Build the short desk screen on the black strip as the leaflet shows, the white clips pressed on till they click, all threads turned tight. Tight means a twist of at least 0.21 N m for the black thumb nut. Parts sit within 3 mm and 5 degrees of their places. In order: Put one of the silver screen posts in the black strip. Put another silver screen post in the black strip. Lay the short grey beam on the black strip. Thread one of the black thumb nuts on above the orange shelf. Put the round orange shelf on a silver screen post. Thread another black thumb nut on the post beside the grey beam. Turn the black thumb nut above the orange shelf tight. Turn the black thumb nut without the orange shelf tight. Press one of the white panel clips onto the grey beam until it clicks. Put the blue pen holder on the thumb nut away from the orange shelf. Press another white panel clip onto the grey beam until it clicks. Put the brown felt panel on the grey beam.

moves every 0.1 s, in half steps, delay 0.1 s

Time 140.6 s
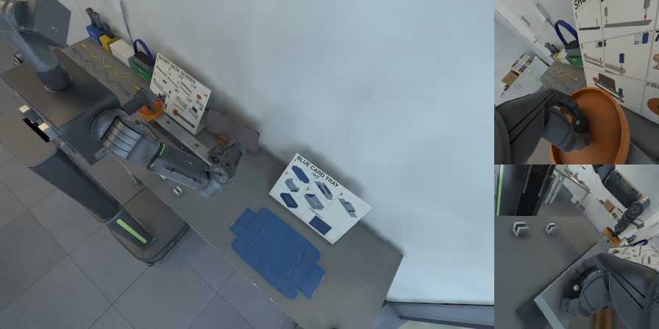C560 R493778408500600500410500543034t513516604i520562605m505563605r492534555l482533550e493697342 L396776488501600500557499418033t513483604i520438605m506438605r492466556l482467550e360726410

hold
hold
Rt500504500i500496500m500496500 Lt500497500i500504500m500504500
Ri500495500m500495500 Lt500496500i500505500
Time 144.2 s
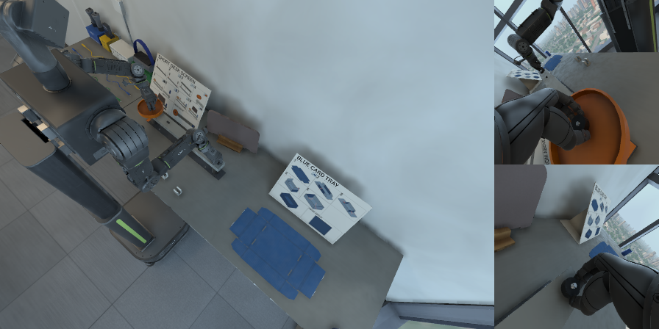C560 R493778408501600500592499461018t504524603i514558606m503551604r492536547l482535543e425726356 L396776488500600500440500580023t515480604i522444605m503443605r491465547l482465542e331698472

Rt502499499i499501499m500501499 L500502500500470500500t500500499i500498500m500498500e477494497
R498502504t502497499i499502499m500503499 L499502497500426500500t500503500i500496500m500496500
R499500502502470501500t505492501i501506499m501508500r500500502l501498502e522504462 L499502497500390500500t499506501i499494500m501495500r500500503l500502502
R499500502500432500500t508491502i504507500m501509501r500499505l500499502e545502411 L496502498500372500500t498505501i498493500m501495500r500501503l500502504
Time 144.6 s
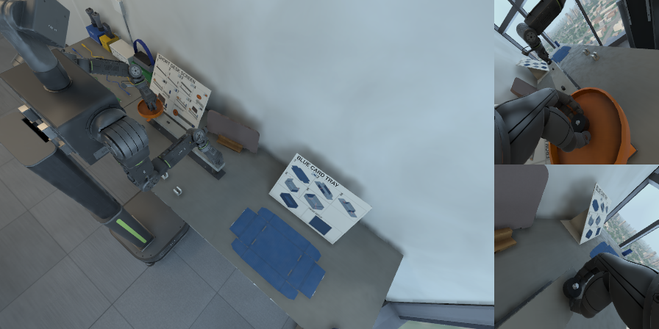C560 R493778408501600500592499461024t505521602i513561605m502556604r492535548l482535543e425726356 L396777488500600500423500564028t514482604i522441605m503440605r492465547l482465542e328698471

R498500499499400502500t506495502i505504500m502508501l500499505e571496374 L499502497500370500500t498502500m501495500r500501506l500501503e427488467
R497500496499386502500t503499501i504499500m502503500r500500502l500499504e595484362 L502502492500372500500t499501500i498495500m502497500l501500505e439520440
R497500496499380502500i503496500m502500500r500500502l500500502 L506502492499372497500m502498501r500500504e453560402
R498500499499378502500l500500501 L506500496502370496500t500495500i499500501m501500501e476594362
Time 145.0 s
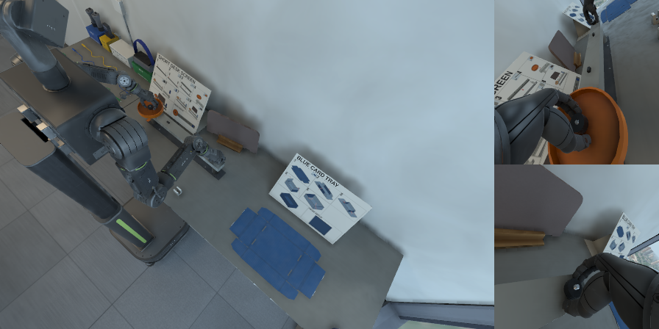C560 R493778409501600500599499514037t512515604i519565605m505564605r492534552l482533548e435726339 L396777487499600499400499495036t512485604i520437605m505436604r492466553l482467548e315696466

R497500496499400502500t501501500l500500501 L501500503503366499500t502481496i500509499m500507499r500500499
R497500496501438503500r500500502 L495500506504362502500t504467489i499517497m499514496r500500498l500500498
Rl501500501 L490500506504360502500t504466486i499517496m499516495
Rl501500501 L492500507504360502500t500506501i501493502m500496502r500500502l500500501
